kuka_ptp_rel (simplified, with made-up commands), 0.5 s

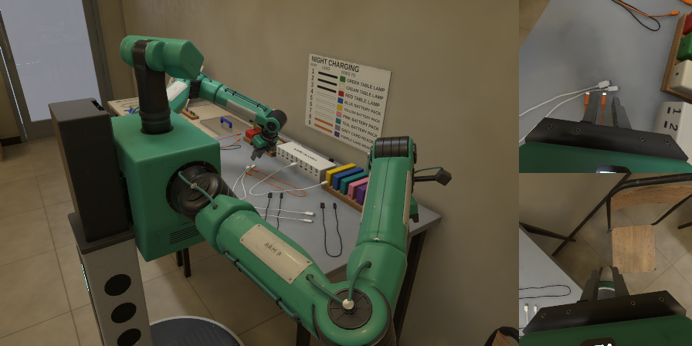R joints 122 90 -101 125 -91 102 -112, 427 -485 217, 21 -14 -97, -57 -82 0, 25. L joints 105 43 -117 102 87 -100 158, 565 329 73, -10 49 -86, 98 20 0, 25. Torso joints 536. Base. Camera -223 -883 723, 49 74 -45, 83 -55 1

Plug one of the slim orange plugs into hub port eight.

L: PTP_REL {A1 -0.56, A2 0.00, A3 -0.09, A4 -0.19, A5 -0.09, A6 0.20, A7 0.75}
